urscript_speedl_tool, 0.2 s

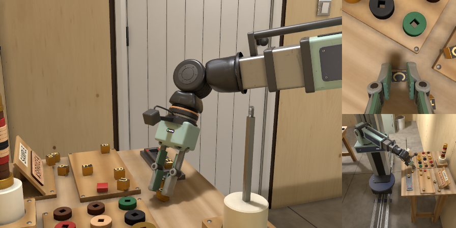R -17 329 714, -28 89 -36, -79 0 61, 21. Base. Camera 1140, 0 24 97, 100 0 0

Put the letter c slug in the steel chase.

speedl(in_tool([0.012, 0.009, -0.044, -0.01, -0.08, -0.35]), a=5)
rq_move(255)
set_base([0.000, 0.000, 0.00])
